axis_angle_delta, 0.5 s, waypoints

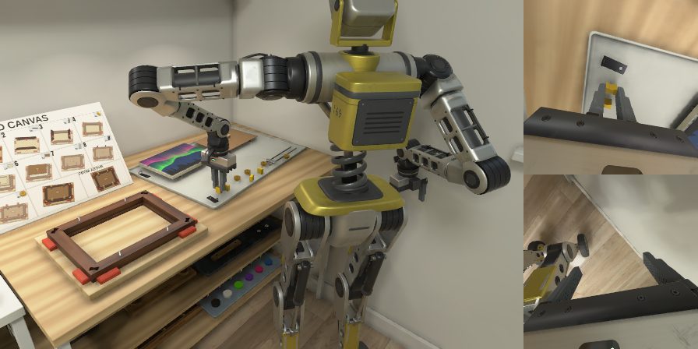R 113 -307 -16, -1 -20 -98, 11 -97 20, 110. L 235 335 41, 1 0 -100, 72 69 0, 19. Base. Camera -822 446 637, 86 -21 -46, -22 -98 4

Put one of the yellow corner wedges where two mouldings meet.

right position: 0.0 0.0 0.0
left position: -0.1 4.7 6.5; rotation: 0.00 0.05 1.00 7.7; gripper: 0.0
base: 0.0 0.0 0.0
